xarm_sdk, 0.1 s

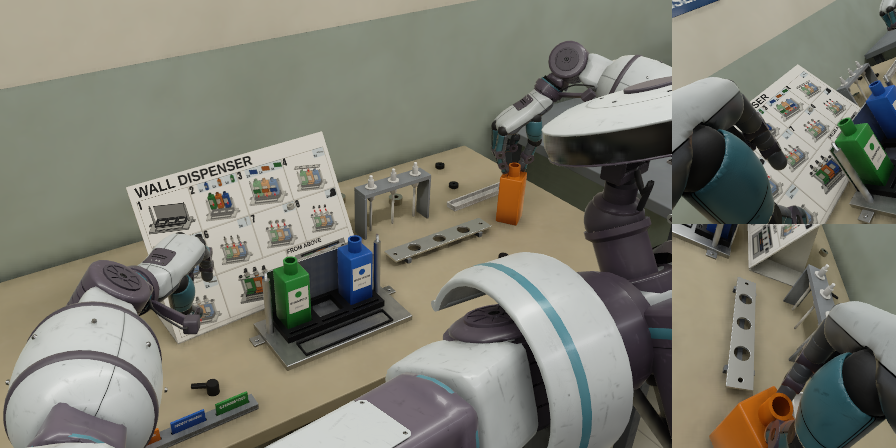R 771 -350 940, -1 0 -100, 30 96 -1, 8, tips 21 36 153, 24 75 155, 9 54 85. L 535 438 1013, 40 -31 -86, -68 53 -50, 25, tips 22 -27 153, 22 -89 155, 9 -54 93. Base. Camera -361 625 1671, 77 -36 -52, -44 -90 -2
right.set_servo_cartesian([771.3, -350.3, 939.8, -179.7, -0.4, 162.8])
right.set_gripper_position(54)
right.move_thumb(20.8, 36.4, 152.7)
right.move_index(23.8, 74.8, 154.6)
right.move_middle(8.6, 53.9, 85.2)
left.set_servo_cartesian([534.7, 438.3, 1013.1, -149.7, 0.2, -128.0])
left.set_gripper_position(176)
left.move_thumb(21.7, -26.9, 153.0)
left.move_index(22.1, -89.5, 154.6)
left.move_middle(8.8, -54.3, 92.8)
base.move(0.0, 0.0, 0.0)

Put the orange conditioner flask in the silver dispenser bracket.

right.set_servo_cartesian([771.3, -350.4, 944.3, -179.7, -0.4, 162.8])
right.set_gripper_position(0)
right.move_thumb(22.9, 41.7, 152.5)
right.move_index(24.9, 69.7, 153.6)
right.move_middle(8.6, 54.0, 81.1)
left.set_servo_cartesian([534.8, 438.3, 1013.1, -149.7, 0.2, -128.0])
left.set_gripper_position(179)
left.move_thumb(21.8, -26.8, 153.1)
left.move_index(22.1, -89.3, 154.6)
left.move_middle(8.8, -54.7, 92.5)
base.move(0.0, 0.1, 0.0)
